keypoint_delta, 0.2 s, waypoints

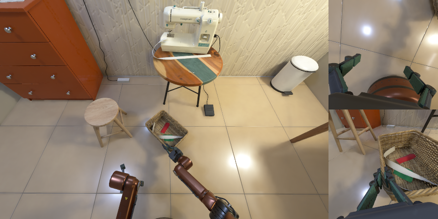R 6 1127 356, -56 51 65, 70 -13 70, 7. L -221 995 58, 0 100 0, 100 0 0, 138. Camera 1276, 0 84 54, 100 0 0

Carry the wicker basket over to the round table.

R502471495502491510492493500 L500500500500500500500500500
